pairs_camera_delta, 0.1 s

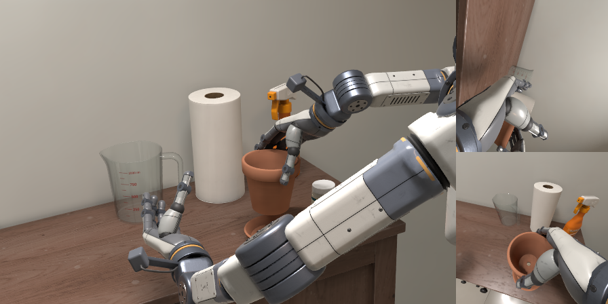R 85 31 1442, -42 90 15, -38 -32 87, 96, tips 16 -8 123, 21 116 118, 3 109 125, -13 104 122, -28 103 103. L -101 63 1260, 6 -88 48, 60 -35 -72, 96, tips 15 13 123, 21 -105 125, 4 -107 125, -12 -107 121, -28 -104 102. Camera 1534, -5 -92 -38

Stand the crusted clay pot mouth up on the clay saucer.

R: position x=+3 y=+15 z=+6 rotation rx=+0.9 ry=+0.2 rz=-0.4 grip=-6 thumb thumb_x=-3 thumb_y=+28 thumb_z=+1 index index_x=-4 index_y=-31 index_z=+8 middle middle_x=+4 middle_y=-25 middle_z=+2 ring ring_x=+0 ring_y=-3 ring_z=+1 little little_x=+0 little_y=+0 little_z=+0 | L: position x=+0 y=+0 z=+0 thumb thumb_x=+0 thumb_y=+1 thumb_z=+0 index index_x=+0 index_y=-2 index_z=+0 middle middle_x=+0 middle_y=+0 middle_z=+0 ring ring_x=+0 ring_y=+0 ring_z=+0 little little_x=+0 little_y=+0 little_z=+0
